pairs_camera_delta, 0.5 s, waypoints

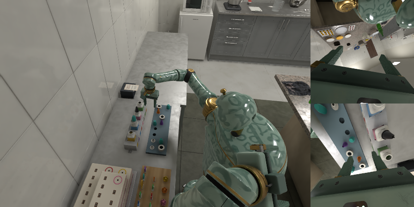R -35 7 1229, -1 72 69, -96 -19 19, 56. L 281 166 419, 81 11 58, -4 -97 24, 110. Base. Camera 1846, 0 -72 -69

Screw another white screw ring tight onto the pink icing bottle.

R: position x=+87 y=+62 z=+78 rotation rx=+0.2 ry=-15.8 rz=-15.7 | L: position x=+0 y=+0 z=+0 | base forward=+0 left=+0 turn_left=+0.0
